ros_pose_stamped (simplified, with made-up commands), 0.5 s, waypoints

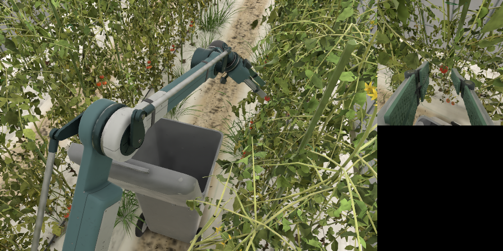R 1083 -364 1284, 27 -66 -70, -93 -37 0, 56. Camera 44 -341 2098, 65 20 -74, 31 -95 1
pose: {position: {x: 1.0827, y: -0.3645, z: 1.2840}, orientation: {x: 0.763, y: -0.516, z: 0.323, w: 0.218}}
gripper: {position: 0.0562}

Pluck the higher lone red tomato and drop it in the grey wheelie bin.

pose: {position: {x: 1.0827, y: -0.3979, z: 1.2463}, orientation: {x: 0.763, y: -0.515, z: 0.324, w: 0.218}}
gripper: {position: 0.0462}
